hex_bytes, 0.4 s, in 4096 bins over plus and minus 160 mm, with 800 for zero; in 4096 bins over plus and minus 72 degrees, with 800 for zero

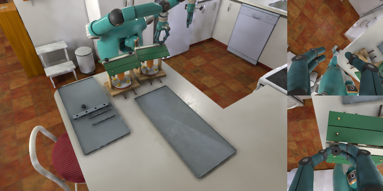R 125 612 1195, -1 100 0, -88 -1 -48, 16, tips 0 -17 144, 12 16 145, -12 18 146. L 335 556 1366, 1 100 0, -29 0 -96, 50, tips 0 34 146, 12 -33 146, -12 -33 146. Base. Camera 874, 0 69 72, 100 0 0

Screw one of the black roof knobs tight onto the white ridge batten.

8148098017FE801C49FD3800800800800800800800800800800800800800800800998800800800800800800800800800800800800
